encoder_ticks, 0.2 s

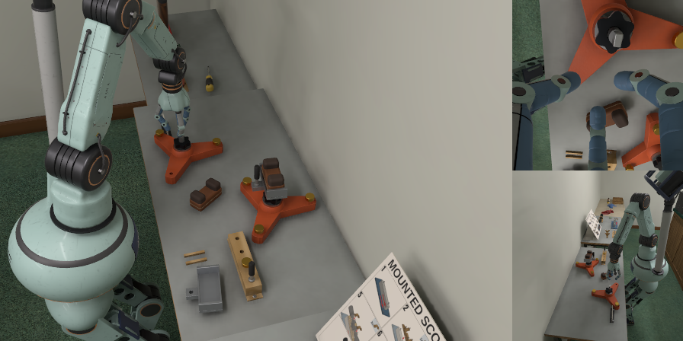R joints -48 18 122 -9 35 77, 255 305 170, 0 1 -100, 93 -37 -1, 39, tips 0 -28 147, 24 13 147, -23 14 146. Torso joints 284. Base. Camera 97 -1091 1237, 21 71 -67, 96 -28 1
1496,2250,3434,1951,2451,2926,39,0,-28,147,24,13,147,-23,14,146,284,0,0,2048

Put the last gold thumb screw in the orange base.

1577,2194,3486,1958,2452,2755,39,0,-28,147,24,14,147,-24,14,146,284,0,0,2048
